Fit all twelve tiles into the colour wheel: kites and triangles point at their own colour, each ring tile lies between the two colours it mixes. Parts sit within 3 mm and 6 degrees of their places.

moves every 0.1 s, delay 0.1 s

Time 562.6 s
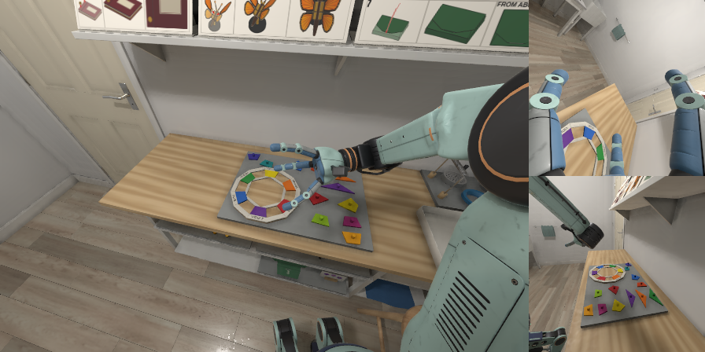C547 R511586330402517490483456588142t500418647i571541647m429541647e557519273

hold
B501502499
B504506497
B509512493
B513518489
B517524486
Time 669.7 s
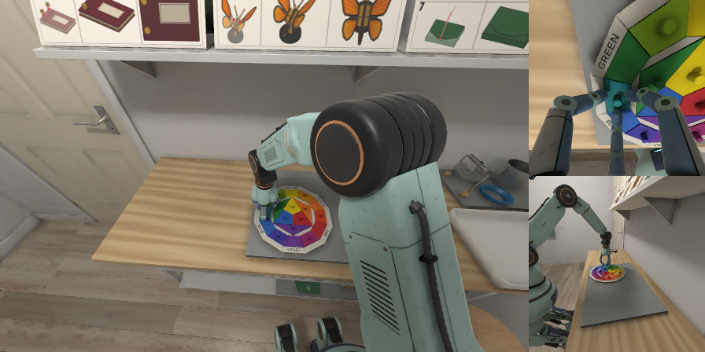C547 R501653348500600498582499442040t500471646i525514646m476514646e531534291

R505471500501501500500
R511465501503503501500m498501500
R525466501506506502500
R539472501508509503500
R552476501510512503500
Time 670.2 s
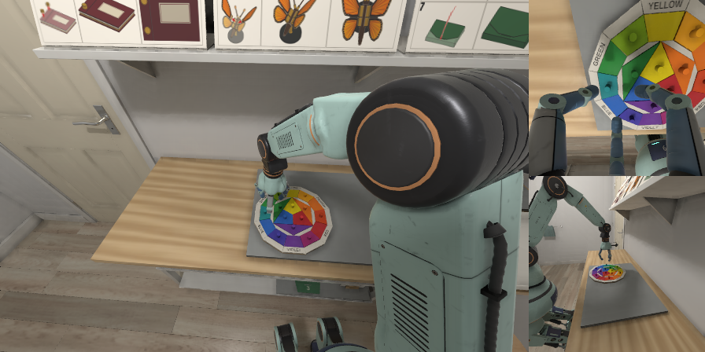C547 R509637349498600505578505437059t500462646i533519646m467519647e537526282

R561477502512514503500
R567479502514515502500
R571481502515516502500
R569484502515516501500
R567488502514516499500
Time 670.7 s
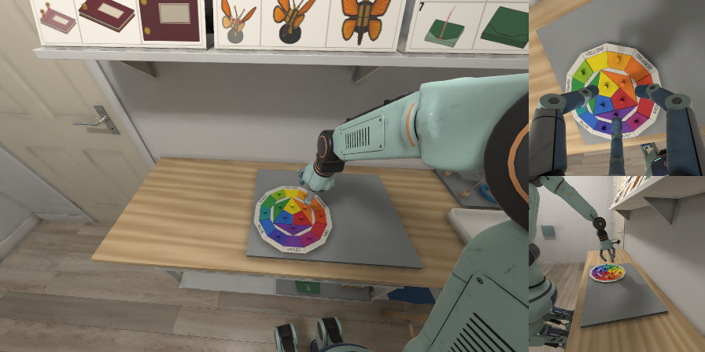C547 R544626351496595530557527422059t500462646i533519646m467519647e550515264

R559493502512514498500
R550498502510512498500
R538500502508509498500
R524500501505506498500
R513501500503503499500
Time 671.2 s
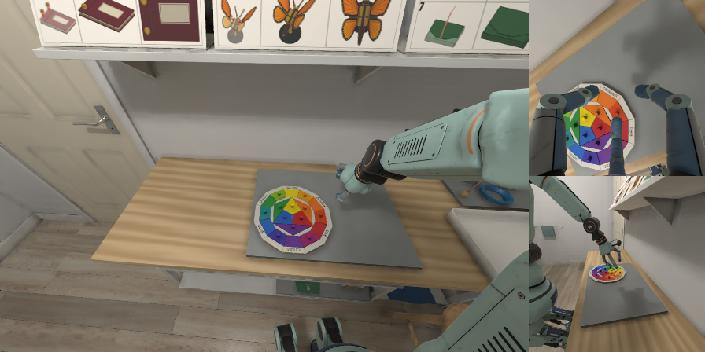C547 R571623352507588548539542418059t500462646i533519646m467519647e553513256

hold
hold
hold
hold
hold
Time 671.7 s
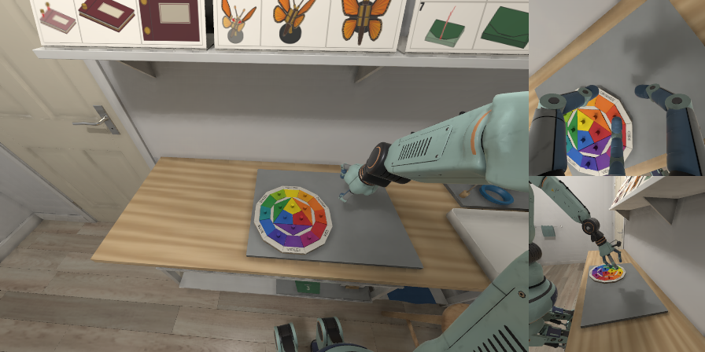C547 R573623352508587549538543418059t500462646i533519646m467519647e553513256

hold
hold
hold
hold
hold
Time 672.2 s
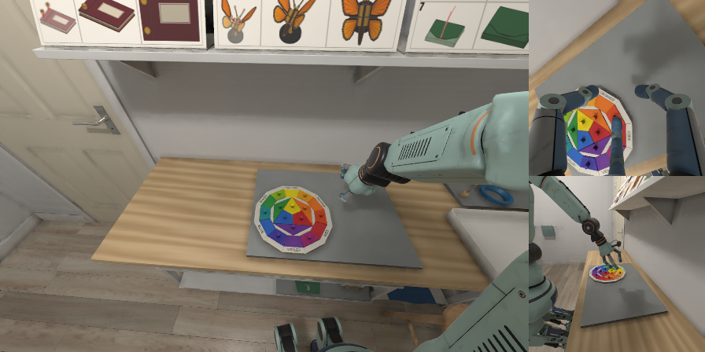C547 R573623352508587549538543418059t500462646i533519646m467519647e553513256

hold
hold
hold
hold
hold
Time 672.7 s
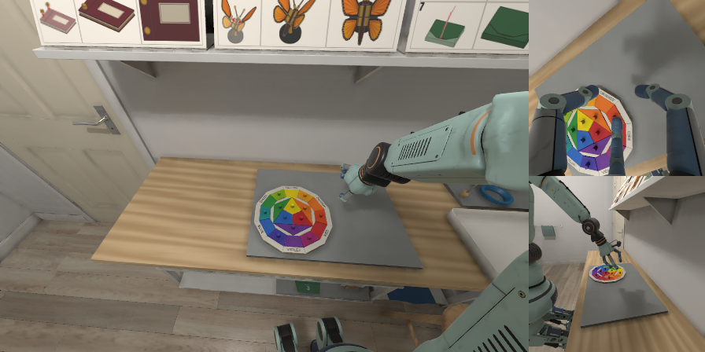C547 R573623352508587549538543418059t500462646i533519646m467519647e553513256

done
